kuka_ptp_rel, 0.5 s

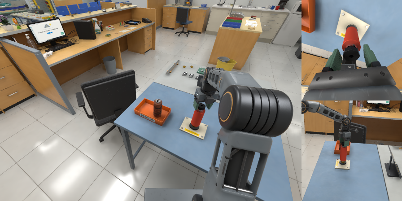R joints 12 23 91 0 65 162, 528 -98 200, 0 1 -100, 11 -99 -1, 60. Torso joints 479. Base. Camera 23 168 694, 74 1 -67, 2 -100 0

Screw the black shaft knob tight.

PTP_REL {A1 -0.01, A2 -2.48, A3 -4.91, A4 -0.01, A5 7.37, A6 -0.05}
GRIP(94.0)
